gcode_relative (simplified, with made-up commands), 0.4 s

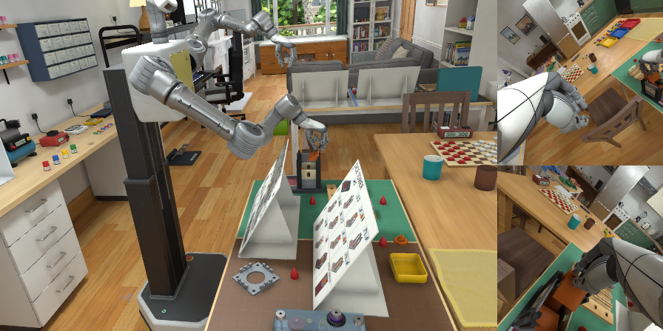R 643 80 186, 7 0 -100, 99 9 7, 0, tips 17 43 134, 26 59 135, 8 57 136, -12 46 60. L 499 398 488, 0 0 -100, -100 10 0, 12, tips 16 -37 134, 26 -65 136, 7 -65 135, -11 -44 71. Base. Camera 631 -1386 769, -18 90 -40, 98 16 -8

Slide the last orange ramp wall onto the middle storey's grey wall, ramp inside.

T1 G91 G1 X-0.6 Y-0.2 Z-26.8
T2 G91 G1 X0.0 Y0.0 Z0.0 A0.0 B0.0 C0.0 S12.3
